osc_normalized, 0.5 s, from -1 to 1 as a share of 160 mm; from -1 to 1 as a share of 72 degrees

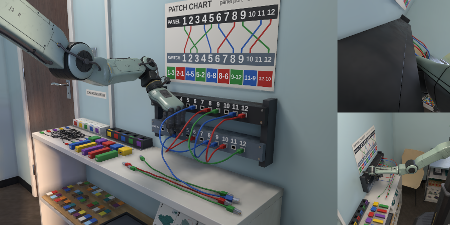R 257 658 129, 6 5 -100, 92 -38 4, 2, tips 19 42 149, 22 71 151, 8 54 78, -14 50 69. Base. Camera 698 -254 411, -45 87 -20, 89 45 0

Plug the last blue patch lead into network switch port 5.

[0.011, 0.030, 0.000, 0.000, 0.000, 0.000, 1.00, 0.005, -0.007, 0.005, 0.000, 0.000, 0.000, 0.000, 0.000, 0.000, 0.000, 0.000, 0.000, 0.000, 0.000, 0.000]
